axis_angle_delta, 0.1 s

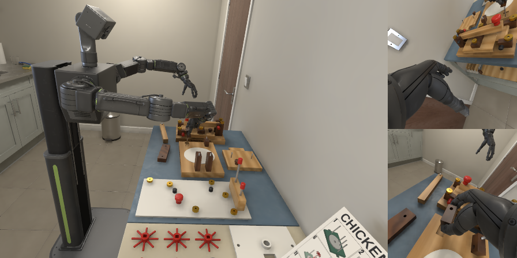R 521 72 971, -36 -3 -93, -6 100 -1, 39, tips 13 10 104, 20 62 105, 5 62 105, -8 36 47, -18 35 43. L 532 533 1044, 0 0 -100, -82 57 0, 81, tips 13 10 103, 18 -89 104, 3 -90 105, -11 -90 102, -24 -88 86. Base. Camera 442 -1014 1469, 9 91 -41, 99 -6 10

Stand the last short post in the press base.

right position: 0.1 0.0 0.0; rotation: -0.11 0.99 0.00 4.1; gripper: 2.4; thumb: 0.1 1.7 -0.2; index: -0.1 -0.7 -0.2; middle: 0.0 -0.8 -0.2; ring: 0.0 0.0 0.0; little: 0.0 0.0 0.0
left position: 0.0 0.0 0.0
base: 0.0 0.0 0.0
